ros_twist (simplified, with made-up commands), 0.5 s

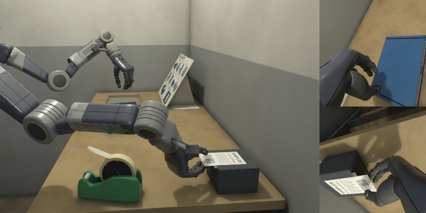R 688 -453 77, 91 36 -20, -23 6 -97, 22, tips 15 28 124, 24 65 126, 6 66 125, -10 40 66, -21 39 60. L 617 195 167, -3 4 -100, -59 80 5, 24, tips 15 -28 124, 23 -66 126, 6 -66 125, -10 -40 66, -21 -39 59. Base. Camera 340 -1063 422, 33 90 -27, 94 -35 -1

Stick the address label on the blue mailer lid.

right_twist: {linear: {x: 0.004, y: 0.000, z: -0.004}, angular: {x: 0.00, y: 0.00, z: -0.02}}
right_gripper: {position: 0.006}
right_thumb: {thumb_x: 0.000, thumb_y: 0.017, thumb_z: 0.000}
right_index: {index_x: 0.000, index_y: -0.022, index_z: -0.002}
right_middle: {middle_x: 0.000, middle_y: -0.017, middle_z: 0.000}
right_ring: {ring_x: 0.000, ring_y: 0.000, ring_z: 0.000}
right_little: {little_x: 0.000, little_y: 0.000, little_z: 0.000}
left_twist: {linear: {x: 0.000, y: 0.000, z: 0.000}, angular: {x: 0.00, y: 0.00, z: 0.00}}
left_gripper: {position: 0.023}
left_thumb: {thumb_x: 0.000, thumb_y: 0.000, thumb_z: 0.000}
left_index: {index_x: 0.000, index_y: 0.000, index_z: 0.000}
left_middle: {middle_x: 0.000, middle_y: 0.000, middle_z: 0.000}
left_ring: {ring_x: 0.000, ring_y: 0.000, ring_z: 0.000}
left_little: {little_x: 0.000, little_y: 0.000, little_z: 0.000}
cmd_vel: {linear: {x: 0.000, y: 0.000}, angular: {z: 0.000}}
